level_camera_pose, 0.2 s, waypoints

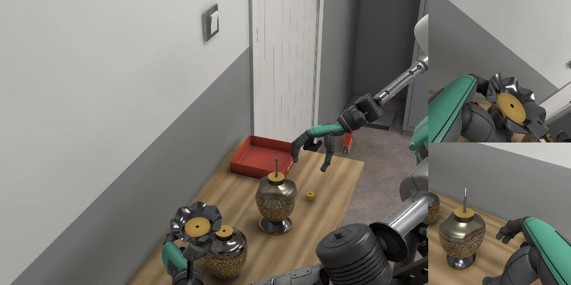R 225 935 1373, -33 88 -34, -92 -22 32, 66, tips 15 6 125, 23 87 125, 7 87 125, -10 41 66, -21 39 60. L -78 844 973, 49 17 86, 87 0 -50, 39, tips 15 -19 124, 23 -71 126, 7 -74 125, -10 -43 56, -22 -42 51. Base. Camera 1094, -3 53 85, 100 5 0
R556734593467588466408478532066t500500500i500500500m500500500r500500500l500500500 L481711493549517586587500450039t500500500i500500500m500500500r500500500l500500500 B500500500

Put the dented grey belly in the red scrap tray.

R555731591455581464419479554066t501500500i500501500 L480711493548517586587500451025t503471492i499513497m500515496r500501500l501501501
